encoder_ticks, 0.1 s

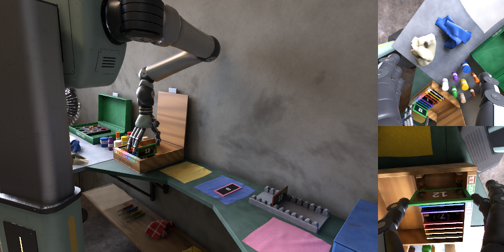R joints 83 20 -114 114 -68 -17 28, 375 -67 104, 1 0 -100, -90 44 -1, 103, tips 0 -63 145, 23 79 145, 0 58 147, -23 78 145. L joints 136 75 -134 133 -84 9 -22, 368 373 303, -1 0 -100, 97 25 -1, 126, tips 0 76 145, 23 -74 147, 0 -74 147, -23 -74 147. Torso joints 881. Base. Camera -543 -585 454, 92 32 -24, 33 -94 2
2995,2276,747,3346,1278,1854,2367,103,0,-63,145,23,79,145,0,58,147,-23,78,145,3601,2906,519,3556,1093,2147,1797,126,0,76,145,23,-74,147,0,-74,147,-23,-74,147,881,0,0,2048

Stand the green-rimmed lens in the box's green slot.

2987,2273,744,3338,1283,1848,2361,88,0,-54,147,23,79,145,0,43,148,-23,78,145,3601,2906,519,3556,1093,2147,1797,126,0,76,145,23,-74,147,0,-74,147,-23,-74,147,881,0,0,2048
